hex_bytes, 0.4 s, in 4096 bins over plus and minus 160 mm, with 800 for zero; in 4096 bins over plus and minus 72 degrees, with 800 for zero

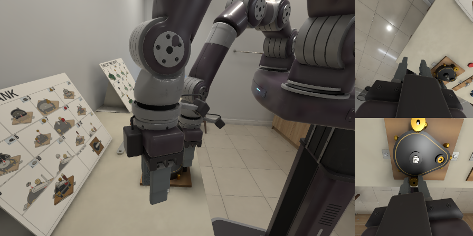R 50 335 466, -1 100 0, -23 0 97, 24. L -24 230 238, -1 100 -1, -43 0 90, 34. Base. Camera 387, 3 38 92, 100 -7 0

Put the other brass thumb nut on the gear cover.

8057F98008047FBD35FFF800800800800800800A20800800800
